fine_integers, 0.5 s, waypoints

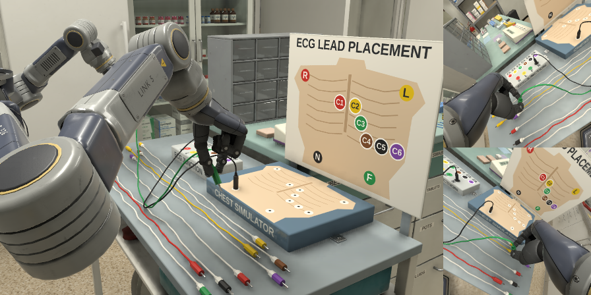R 436 -255 166, -3 7 -100, 100 8 -2, 0, tips 13 36 125, 17 57 126, 7 45 63, -10 42 57, -22 42 51. L 445 222 167, -5 -9 -99, -99 13 3, 1, tips 14 -35 124, 16 -57 126, 7 -44 65, -10 -42 58, -21 -41 53. Base. Camera 108 -844 422, 48 82 -31, 86 -51 -1
43626,-25548,16591,-20824,-22569,-568,28,1344,3551,12509,1655,5696,12633,658,4461,6329,-1001,4237,5671,-2193,4171,5135,44487,22166,16651,20111,-22892,557,69,1409,-3512,12394,1604,-5746,12558,673,-4415,6530,-985,-4204,5786,-2148,-4090,5255,0,0,0

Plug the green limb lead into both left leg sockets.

53750,-25335,16500,-18736,-20974,-3566,0,1545,4814,12103,1755,4554,12236,657,4509,6329,-1004,4294,5616,-2146,4161,5167,55348,15959,16676,18106,-21479,3363,0,1605,-4577,12108,1743,-4795,12220,672,-4463,6424,-986,-4253,5658,-2145,-4186,5195,9,0,-1
